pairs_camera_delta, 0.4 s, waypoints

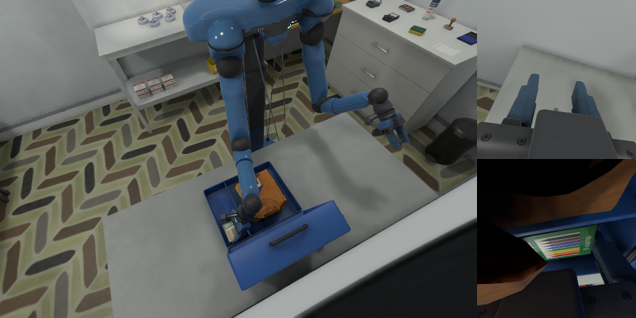R -32 328 996, -39 67 63, 43 74 -52, 87. L 699 -69 937, 49 87 7, -83 49 -25, 46. Base. Camera 1823, -8 -55 -83

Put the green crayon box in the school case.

R: position x=+0 y=+5 z=+8 rotation rx=-0.2 ry=-0.3 rz=-0.1 grip=-2 | L: position x=+0 y=+0 z=+0 | base forward=+0 left=+0 turn_left=+0.0
